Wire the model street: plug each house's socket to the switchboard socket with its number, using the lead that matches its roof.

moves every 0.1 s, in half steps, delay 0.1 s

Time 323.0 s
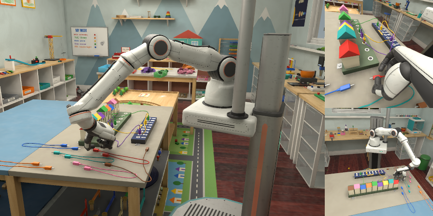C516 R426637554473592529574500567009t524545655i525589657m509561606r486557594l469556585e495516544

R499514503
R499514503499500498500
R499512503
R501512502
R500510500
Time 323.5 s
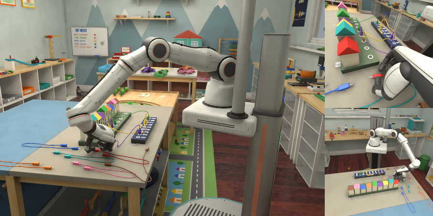C516 R426640555474592529574500567009t524545655i525589657m509561606r486557594l469556585e494519544

R500508500
R498506501
R499506503
R499506503
R502508504
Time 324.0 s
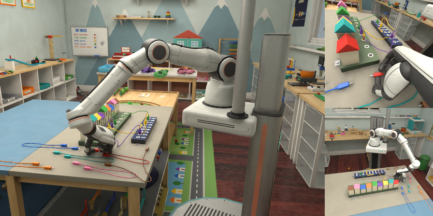C516 R425642554474592529574500567009t524545654i525589656m509561606r486557594l469556585e494520544

R499502503t500499500
R501500502
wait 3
R499502503
Rt500502500i500498500
Rt500505500i500495500
R502502504500498500500t500505500
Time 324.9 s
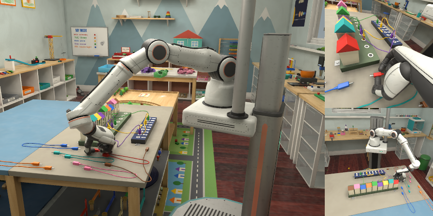C516 R425642554474592529574500567007t524546654i525587657m509561606r486557594l469556585e494520544

Rt500504500i500495500
R499502503500502500500i500495500
R499502503500502500500t500502500i501495500
R499502503500498500500t500498500i500499500
Rt501502498i501497498m500501498r500500498l501500499
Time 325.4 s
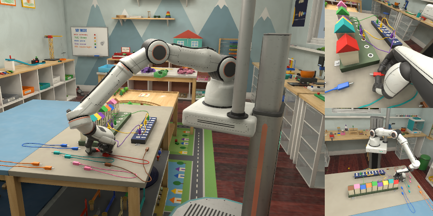C516 R426642554474592529574500568002t524549655i526582657m509561606r486557594l469556585e494520544

Rt501506497i501494496m500500496r500500496l501500496
Rt501509496i501492495m500499495r500500496
Rt500505498i500496498m500500495r500500496l501501496
Rt500504499i501497499m500500495r500500496l501501496
Rt500503499m500500495r500500496
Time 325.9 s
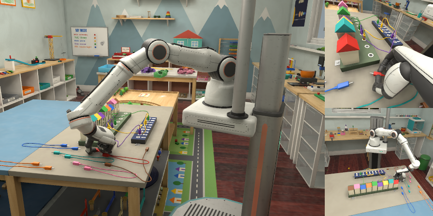C516 R426642554474592529574500568000t525550654i526581656m509562599r486557589l470557580e494520544

R501500502498500501500m500500496r500501496l500501497
R500486496489506500500t500504499i501496499m500500496r499501496l500501497
R501470487479514498500i500496499m500500496r499501496l500501497
R504456470466522498500t500505498i500494498m500500496r499501496l500501497
R512452453456528494500i500495498m500501497r500501497l500501497
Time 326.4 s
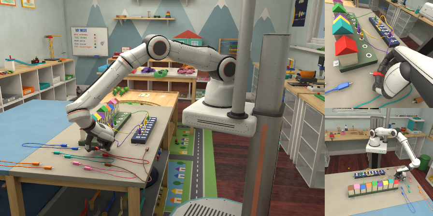C516 R426637550476595518580509560000t525550654i526581656m509561592r486558583l469558575e495513547

R521452453450530491500i501494497m500501498r500502498
R528460464451532489500t500507497i501493497m500502498r500502498
R531466475451534489500t500508497i501492496
R529470481450536487500t501509496i502491496r499502499
R527474486452536486500t501510496i502490495
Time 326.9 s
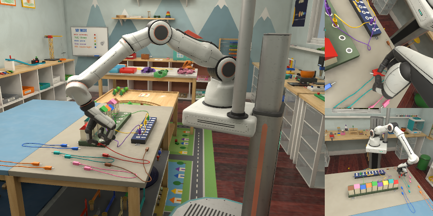C516 R434626538484597482594521526000t525551654i526580656m509564589r486560580l469559573e497499559

R522478490453538488500
R519480494455538487500t500511496i502489495
R516482497456540489500t500511495
R513484501458542488500
R510486507458542490500
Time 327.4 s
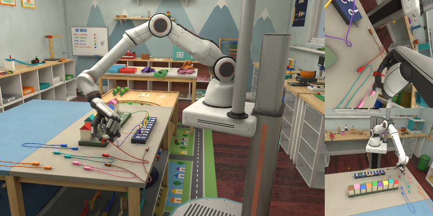C516 R438619533480585452598513482000t525551654i526580657m509564589r485561580l469559573e498493573

R507488510461544491500
R506490513463546490500
R502490514465548491500
R499492518466548493500
R498492521468550492500
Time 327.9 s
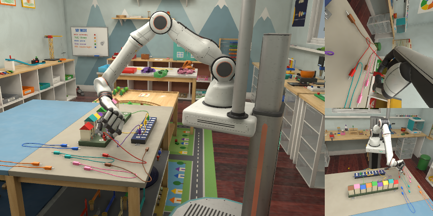C516 R438615535462570439581494441000t525551654i526580657m509564589r485561580l469559573e500491586

R498492525470552491500
R495494528473552494500
R492494532476552495500
R490496537478556495500
R489496540481556496500
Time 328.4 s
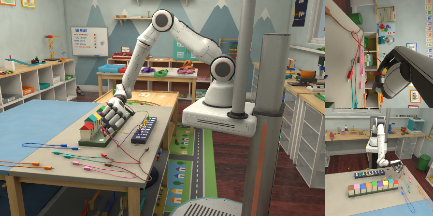C516 R435612542437559450543472414000t525551654i526580657m509564589r485561580l469559573e503488594

R488498542486556498500
R484500549490558498500
R485502555494558496500
R484504557497556497500
R482506558502556499500
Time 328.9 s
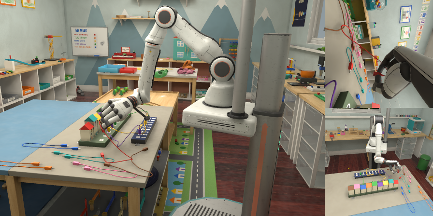C516 R430612557421558482494463407000t525551654i526580657m509564589r485561580l469559573e507484596

R481512556506554499500
R481516550509550500500
R478520545511546500500
R481526537513542499500
R483530530514540498500
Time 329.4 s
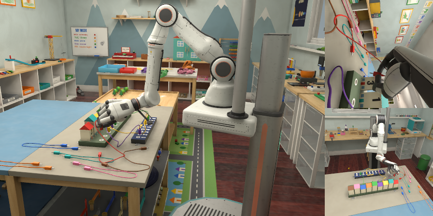C516 R425616572422559522454470417000t525551654i526580657m509564589r485561580l469559573e506483588

R487534519514536496500
R490534511512528497500
R494528505510520498500
R496522502507514497500
R497512499504508498500
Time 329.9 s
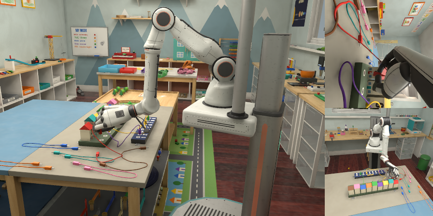C516 R423624577432558545434479428000t525551654i526580657m509564589r485561580l469559573e502488577

Rt501510496
Rt500507497i501493496m500500499r500501499l500501499
Rt500505498i501494497
hold
hold
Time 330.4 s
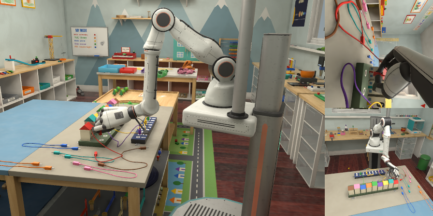C516 R423624576432557546434479428000t525551654i526580657m509564588r486562579l468560572e502488576

hold
hold
hold
R500506504
R502512504498500501500
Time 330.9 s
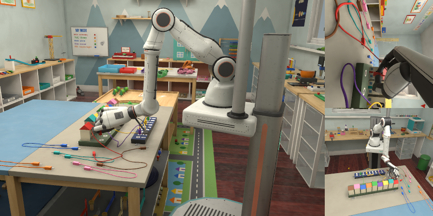C516 R423624576432557546434479428000t525551654i526580657m509564588r486562579l468560572e502488576

R502514504497500503500
R500512504
R500512504
R500510504498500501500
R501508502
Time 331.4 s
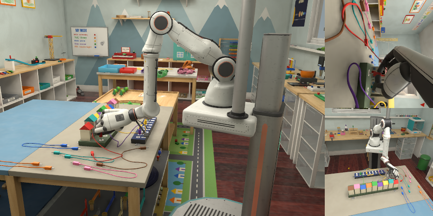C516 R423627577431557545434477428000t525551654i526580657m509564588r486562579l468560572e499492576

R501506502
R503506501
R504506500
R505506498
R506506495t500506498m500500501
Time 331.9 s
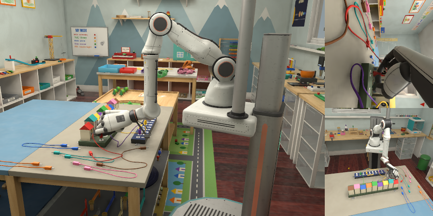C516 R424628576431557545434476429000t525551654i526580657m509564588r486562579l468560572e498493576

R505506498t500507497i501493496
R503506501i501493497
R499506503t501505498i501494498
R497506503t501506498
Rt501507497i501493496
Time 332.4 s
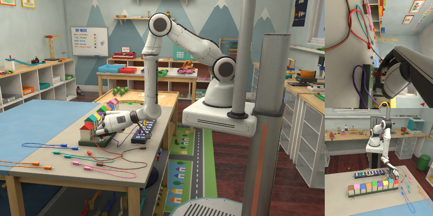C516 R425629575431557545434477428000t524551654i526580657m509564589r486562579l468560572e498493575

Rt502508497i501491496
R499502503i501492496
Rt502505498i501494497m500500499
hold
hold
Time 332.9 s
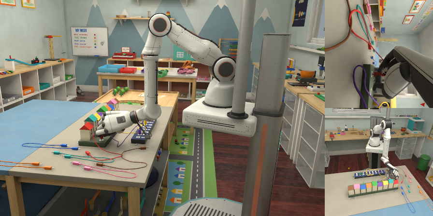C516 R425629575431557545434477428000t524551654i526580657m509564589r486562579l468560572e498493575

hold
hold
hold
R501502502
hold
R499504503
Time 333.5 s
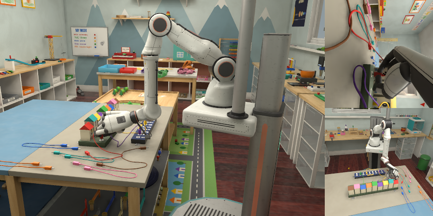C516 R425629575431557545434477428000t524550654i526580657m509564588r486562579l468560572e498493575

R497504503
R498504505t501506498m500500501
Rt501508497i501493496
R499506503t502509497i502492496
Rt502510496i502491495
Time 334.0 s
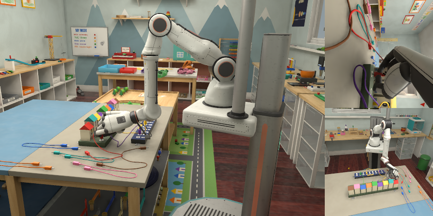C516 R425629576431557545434477428000t523551654i526580657m509564589r486562579l468560572e498494575

Rt502511496i502490495
Rt502511495i502488494
hold
Rt503519491i503482490m500500501r500499501l501499502
R496502502t505528484i506473482
R496502502502500499500t505529483i504472481l501499501
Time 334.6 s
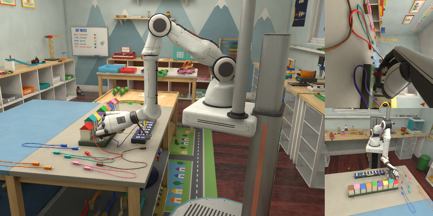C516 R425629576431557545434477428000t523552654i531579657m509564590r486561580l469559573e498494575

R496502502503500497500t505526486i499476484m500500499r500501499l500500499
R494502501503500497500t505524487i503476485
R495504502t507527485i505473482
R496510502t508530483i506471480
R497514503
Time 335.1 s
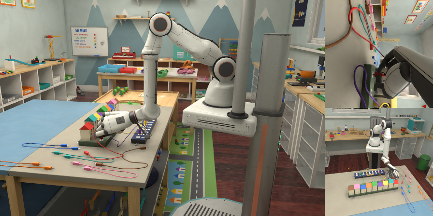C516 R425630575432558546434480428000t521552654i527579657m509564589r486561579l468559572e498494575

R497516503t508530482
R497516503l501500500
R497518503
R495518504
R495520504
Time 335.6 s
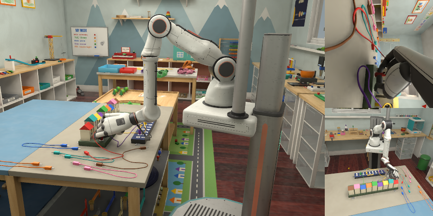C516 R425632575432557546434479428000t520552654i526580657m509564589r486561579l469559572e497495574

hold
R495516504
R495512504
hold
hold
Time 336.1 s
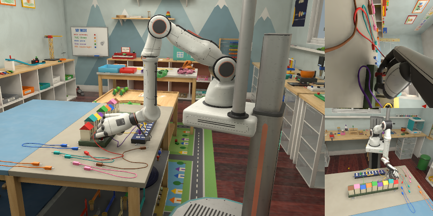C516 R425632575432558546434480428000t520552654i526580657m509564589r486561579l469559572e497495574

R495504504
R495498504
R495496504
hold
hold
R495502504501500502500t508527485i506474482m500500501r500499501l500500501
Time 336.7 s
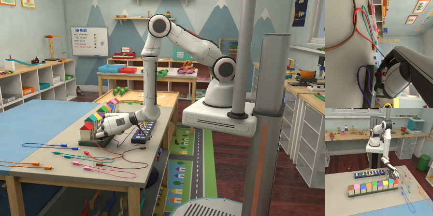C516 R425632575433558546434480428000t521552654i526580658m509564589r486561579l469559572e497495574

R495506504501498502500t506514492i503487490m500499507r499500504l500500504
R495506504498500501500t504499499i500502497m499498512r500495508l501497509
Rt504493501i499509499m499499509r500497512l502497510
R497502503t504492501i499510500
R501494502500500500500t502493501i498509501m500500503r500500506l501499504
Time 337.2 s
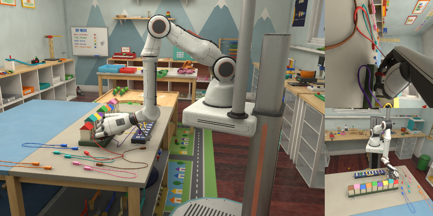C516 R424632575432557546434480428006t524547654i525587656m509562600r486557591l470556583e497495575

R515480493498490496500t501497501i500502501m500500503
R529468487498478490500t500500501m500500503
R543466488495466485500i500498500m500500503
R552474488496460482500m500500503
R560484493496458482500
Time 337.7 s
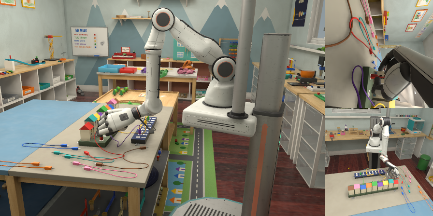C516 R431626571430563532447483417010t525544655i525589657m509562604r486557593l470555584e506483583

R564492496497456479500
R567498499499456478500
R567502499500458480500
R569506498501458482500
R568508500503458481500
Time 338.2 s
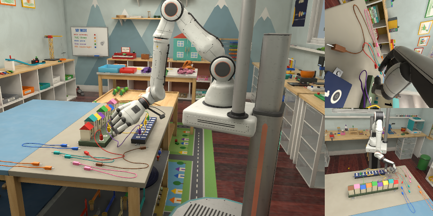C516 R449624568434575505481490402010t525544655i525589657m509561605r486557593l470555584e515475595

R566510501504458481500
R564512500506456480500
R559516500508454479500
R551518501509454481500
R538522503510456483500
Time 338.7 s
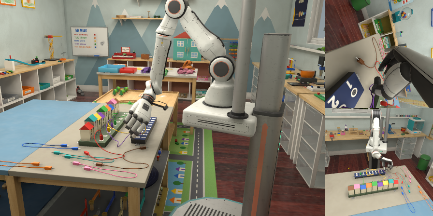C516 R468627566449585486520496402010t525544655i525589657m509561605r486557593l470555584e518474598

R524526500511462484500
R512528501510472487500
R503524501506480493500
R501516502503490497500
hold
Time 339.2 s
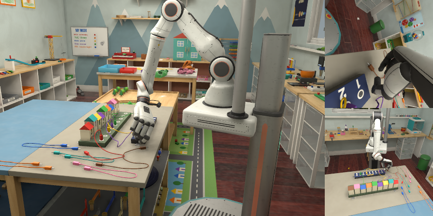C516 R473634565461590480546500411010t525544655i525589657m509561605r486557593l470555584e513478597

hold
hold
Rt499502500i500498500
R502502499t500504498i501496498m500500499r500500499l500500499
R506502495499502498500t499502500i500498500m500500501r500500501l500500501
R508504492t501505498i501495498m500500499r500500499l500500499
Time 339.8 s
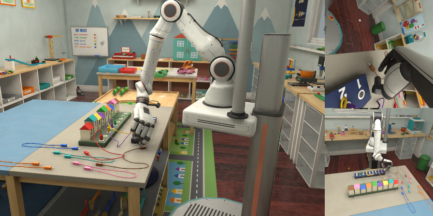C516 R474634564462590481545500411006t525547654i525587656m509561604r486557593l469555584e513477596

R508504492500504500500t500499500i500499500m500501501r500500501l501500501
R506504493500506500500i500500501
R506504493500508500500i499502501
R506504493500508500500m500500501
R505506496500510500500
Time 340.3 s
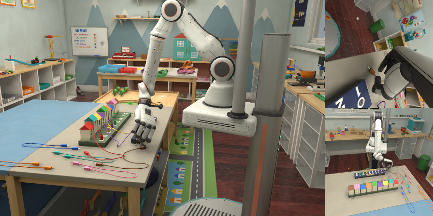C516 R476635562461591484539500408007t524546654i525587657m509562605r486557594l470555585e514477595

R504508498500510500500
R504510498499508498500
R502510499499506498500
R502512499
R500514500
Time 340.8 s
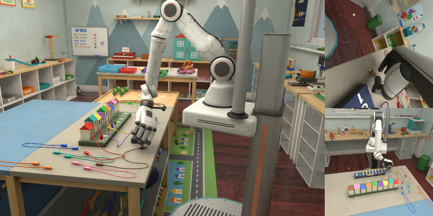C516 R477637561461591486534500406007t524546654i525587657m509562606r486557594l470555585e512478594

R501514502
R499512503
R497512503
R497512503
R499510503
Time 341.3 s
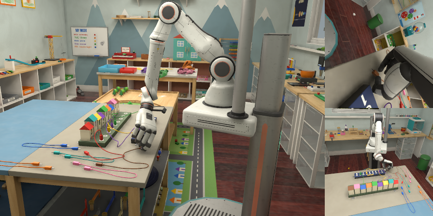C516 R477640561461591486534500406007t524546654i525587657m509562606r486557594l470555585e510480595

R499506503
R500506504
R499502503
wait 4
Ri500500501
Rt500501501i500499501
R500502504t500505500i501495500
R500502504498498501500t500505500
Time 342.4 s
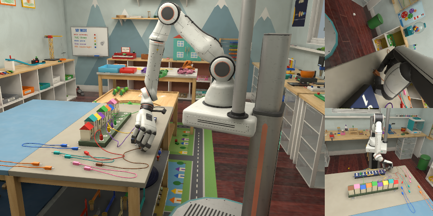C516 R477641561461591486534500406005t524548655i525586657m509562606r486557594l470555585e510481595

Rt500504500i501495500
R499502503500502500500t500503500i500495500
Rt500499500i500499500
R497502503501498502500t500503497i500496497m500500497r500500497l500500498
Rt501508495i501493495m500499495r500500496l501500496
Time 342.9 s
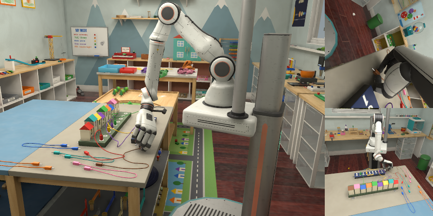C516 R477641561461591485534499406001t524550655i526582657m509562606r486557594l470555585e510481595

Rt501508496i501493496r500500496
Rt501504499i501496499m500500495r500500496l501501496
Rt500503500m500500495r500500496l501501496
Rr500500496
R497488503499494498500m500500496r500501496l500501497
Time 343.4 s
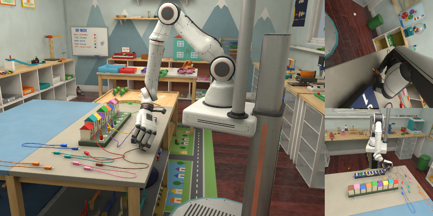C516 R476641561460591485535500406000t524551654i526581656m509561597r486557587l471556579e510481595

R495470504499486498500t500504498i500495498m500500496r500501496l500501497
R485452505500478500500t501505498m500500496r500501496l500501497
R474442505500468500500t501507497i501494497m500501496r499501496l500501497
R461442502500456500500t501508497i501493497m500501497
R452450500499450498500t501509497i501491496m500502498r499502498l500501498
